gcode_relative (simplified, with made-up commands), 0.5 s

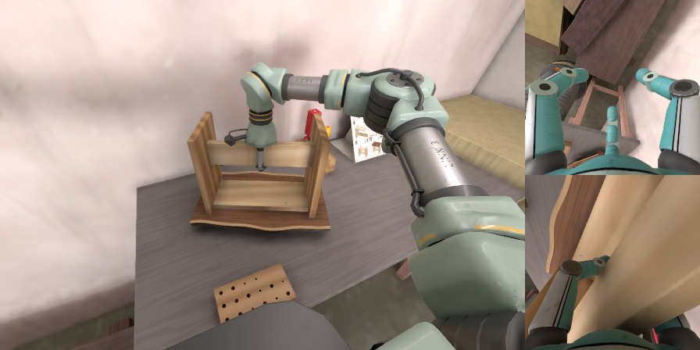R 583 -221 1044, -1 0 -100, 91 -42 -1, 0, tips 0 -9 145, 5 1 145, -4 1 146. L 366 747 1121, -2 2 -100, 59 81 0, 75, tips 0 45 146, 39 -23 146, -39 -23 146. Base. Head -22 41. Camera 110 -32 1449, 70 -29 -66, -38 -93 0

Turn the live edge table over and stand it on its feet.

T1 G91 G1 X0.5 Y-0.1 Z16.2 A0.0 B0.0 C0.0 S50.4
T2 G91 G1 X0.3 Y0.4 Z-0.4 A0.0 B0.0 C0.0 S74.4
